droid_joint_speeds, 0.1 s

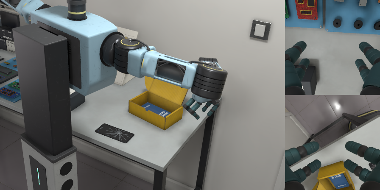R joints 90 83 -108 120 -99 74 58, 379 -345 165, 0 0 -100, -94 34 0, 39, tips 19 -28 112, 19 27 112, -19 27 112, -19 -28 112. L joints 23 106 -62 106 -83 49 17, 298 523 114, 0 -1 -100, 96 27 0, 93, tips 19 55 131, 19 -54 131, -19 -54 132, -19 54 131. Torso joints 792. Base. Camera -745 -1016 986, 65 57 -50, 68 -73 5

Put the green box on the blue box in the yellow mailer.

[0.00, 0.00, 0.00, 0.00, 0.00, 0.00, 0.00, 0.65, 0.000, 0.000, 0.000, 0.000, 0.000, 0.000, 0.000, 0.000, 0.000, 0.000, 0.000, 0.000, 0.03, -0.16, -0.22, -0.91, 0.61, 0.03, -1.00, 0.17, 0.000, 0.000, 0.000, 0.000, 0.000, 0.000, 0.000, 0.000, 0.000, 0.000, 0.000, 0.000, 0.000, 0.000, 0.000, 0.00]
